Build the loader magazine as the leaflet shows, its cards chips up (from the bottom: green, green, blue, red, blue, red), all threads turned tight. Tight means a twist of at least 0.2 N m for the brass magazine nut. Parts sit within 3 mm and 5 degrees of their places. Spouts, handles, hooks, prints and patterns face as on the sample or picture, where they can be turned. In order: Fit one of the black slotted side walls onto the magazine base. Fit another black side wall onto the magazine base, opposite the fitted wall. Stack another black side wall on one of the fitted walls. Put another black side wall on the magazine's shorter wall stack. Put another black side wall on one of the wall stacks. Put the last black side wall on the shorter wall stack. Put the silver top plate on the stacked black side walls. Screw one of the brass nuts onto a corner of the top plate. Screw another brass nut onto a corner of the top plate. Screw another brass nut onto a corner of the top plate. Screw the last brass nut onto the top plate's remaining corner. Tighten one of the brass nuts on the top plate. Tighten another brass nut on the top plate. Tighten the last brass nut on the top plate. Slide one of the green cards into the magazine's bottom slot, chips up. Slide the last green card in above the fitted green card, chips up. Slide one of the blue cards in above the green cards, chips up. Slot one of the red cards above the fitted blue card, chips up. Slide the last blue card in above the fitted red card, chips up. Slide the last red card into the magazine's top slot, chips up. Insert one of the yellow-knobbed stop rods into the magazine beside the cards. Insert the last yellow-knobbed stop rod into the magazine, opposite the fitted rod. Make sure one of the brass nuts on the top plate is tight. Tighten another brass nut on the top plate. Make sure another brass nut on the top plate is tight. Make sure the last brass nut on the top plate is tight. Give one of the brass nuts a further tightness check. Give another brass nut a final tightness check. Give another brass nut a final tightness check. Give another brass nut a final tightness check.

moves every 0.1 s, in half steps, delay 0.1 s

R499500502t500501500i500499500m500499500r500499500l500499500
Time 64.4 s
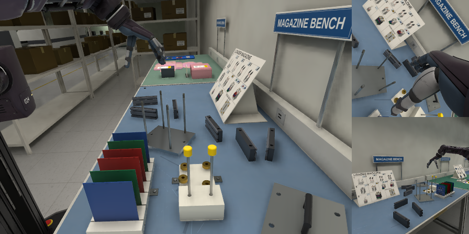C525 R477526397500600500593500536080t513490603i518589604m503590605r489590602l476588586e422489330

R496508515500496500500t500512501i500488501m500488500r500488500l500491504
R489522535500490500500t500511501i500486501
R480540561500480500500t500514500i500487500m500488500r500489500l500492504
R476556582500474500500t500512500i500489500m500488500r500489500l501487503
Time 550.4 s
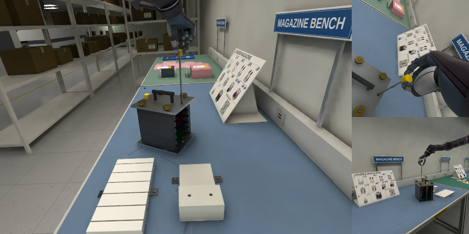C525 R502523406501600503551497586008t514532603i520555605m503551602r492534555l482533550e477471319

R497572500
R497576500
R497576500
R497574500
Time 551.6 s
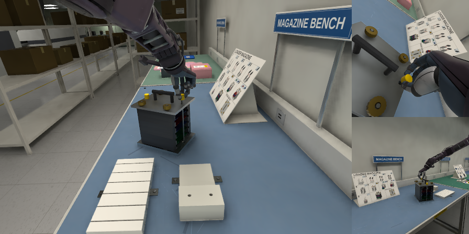C525 R502556406501600503550497586008t514532603i520555605m503551602r492534555l482533550e472485326

hold
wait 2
R498500499
R500504500
R500508500
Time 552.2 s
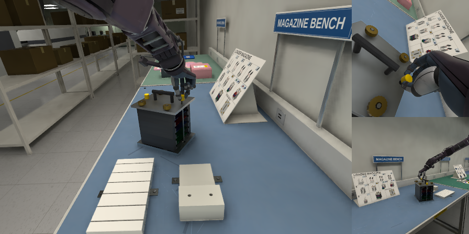C525 R502557406501600504551496586008t514532603i520555605m503551602r492534555l482533550e472485326

R499510502
R497512500
R497498500
hold
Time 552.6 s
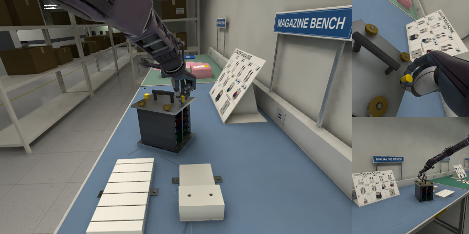C525 R502557406501600504551496586008t514532603i520555605m503551602r492534555l482533550e471486327

hold
hold
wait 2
R497496500499500502500
R499492502
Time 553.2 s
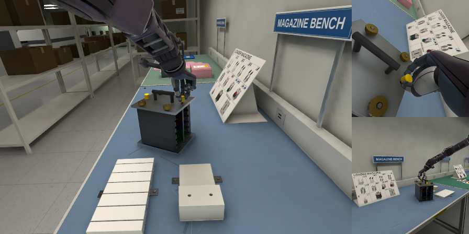C525 R502557406501600504551496586008t514532603i520555605m503551602r492534555l482533550e471486327

R499492502499500502500
hold
hold
hold
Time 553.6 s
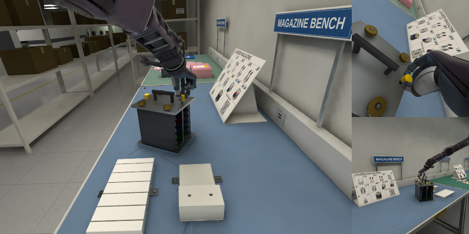C525 R502557406500600503551498586008t514532603i520555605m503551602r492534555l482533550e472485327

R497500500
R497504500
R497508500
R497510500
R497510500
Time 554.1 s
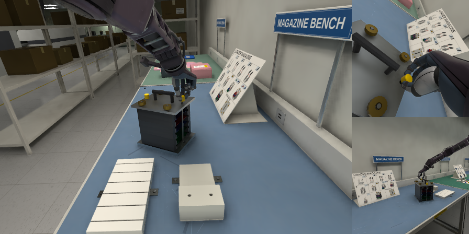C525 R502557406500600503551497586008t514532603i520555605m503551602r492534555l482533550e471486327

R497498500
hold
hold
hold
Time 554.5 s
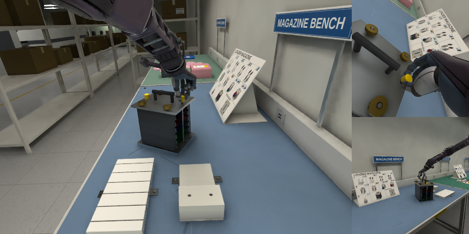C525 R502557406500600503551498586008t514532603i520555605m503551602r492534555l482533550e471486327

hold
hold
R497494500500500497500
R496492499
R496492499500502497500
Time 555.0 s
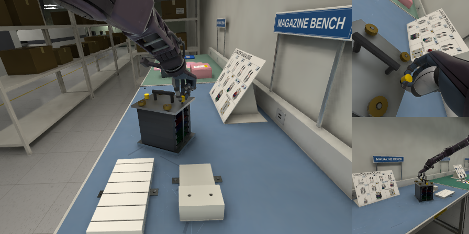C525 R502557406501600503550497586008t515532603i520555605m503551602r492534555l482533550e472485327

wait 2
R497498500
hold
R497500500
R497506500498498499500
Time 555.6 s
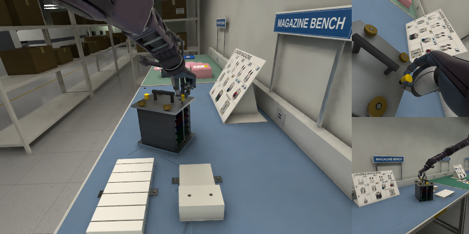C525 R502556406501600503551497586008t515532603i520556605m503551602r492534555l482533550e472486326

R497510500
R497510500
R497510500
R497510500
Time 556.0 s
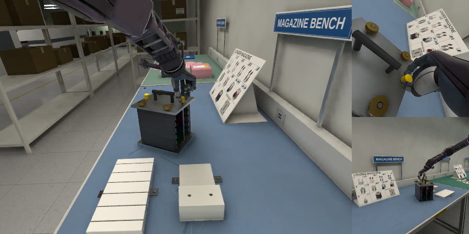C525 R502558406502600502550497586008t515532603i520555605m503551602r492534555l482533550e471486327

R497508500
hold
hold
hold
R497500500t500507498i499495499m500497499
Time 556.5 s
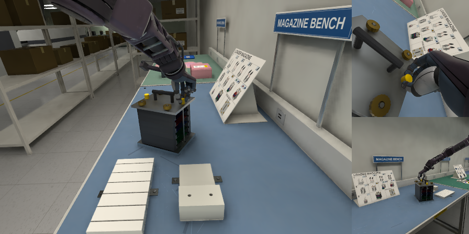C525 R502560406502600502550497586008t515532603i520555605m503551602r492534555l482533550e471487328

Rt500499500i500499500m500499500
Rt500498500i500502500m500502500
Rt500496500i500504500m500504500
Rt499491500i500506500m500508501
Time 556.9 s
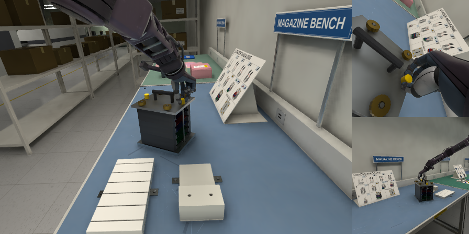C525 R502560406502600502550497586013t514529604i521558605m503553602r492534555l482533550e471487328

Rt499490500i500506500m501509502
Rt499492501i499501500m502504502
Ri499498500
Rm501500501
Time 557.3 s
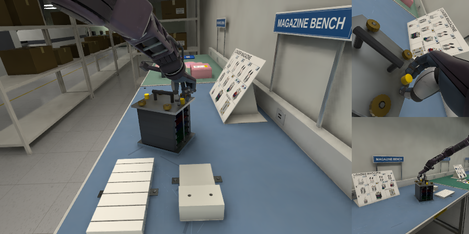C525 R502560406502600502550497586028t513519604i520561605m504560605r492534555l482533550e471487328

hold
R497490500m501500500
R497476500m501500500
R497460500
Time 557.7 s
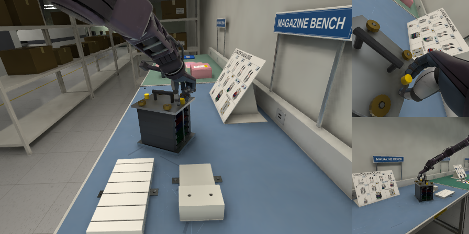C525 R502558406502600502551497586028t513519605i520560605m505560605r492534555l482533550e471486327

R497450500
R497448500
R496452502
R494468500
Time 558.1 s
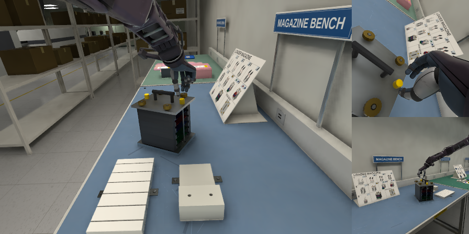C525 R502549406502600502551497586028t513519605i520560605m506560605r492534555l482533550e473482324

R497482500
R497494500
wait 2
Rt499499500i500502501
Rt499493501i499509502m499493497
Rt499482501i496519501m499480481
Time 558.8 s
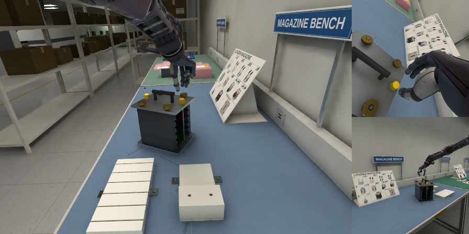C525 R502547406502600502550497586029t513518605i520561606m505560605r492534555l482533550e474482324

Rt500475499i496524498m499479468
Rt501478498i497519497m499487468
Rm501495477
Ri496504499m501499490
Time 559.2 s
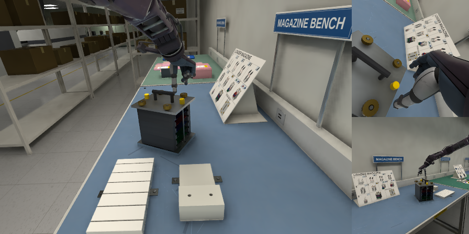C525 R502547406502600502550497586056t513493604i516587605m504537571r492534555l482533550e474482324

Rm501499495
Ri498500500
Rt499516501i499489501m500500498
Ri500488501
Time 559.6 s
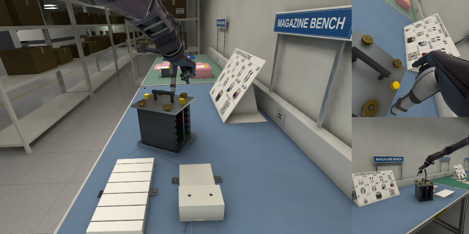C525 R502547406502600502550497586058t513491604i513588604m505536563r492534555l482533550e474482324

Rt500513500i500487500
Rt500510500i500488500
Rt500506500i500487500
Rt500507500i500494500
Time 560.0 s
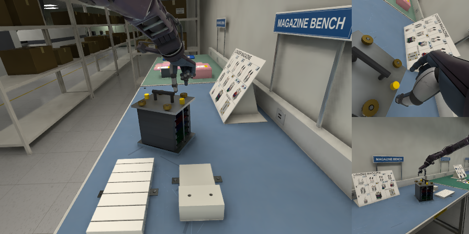C525 R502547406502600502550497586031t513509605i512570605m505537562r492534555l482533550e474482324

Rt500504500i500495500
hold
Rt500503500
Ri500497500
Rt501508499i501491499m500500498r500500499l500500499
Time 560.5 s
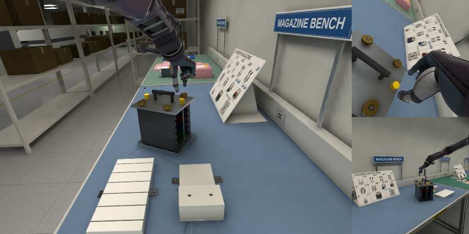C525 R502547406502600502550497586022t513515605i513563605m505536562r492534555l482533550e474482324

Rt500503500i500496500m500500501r500499500l501500500
Rt500499500i500502500m500500501
Rr500500501l500500501
R491502495499500502500
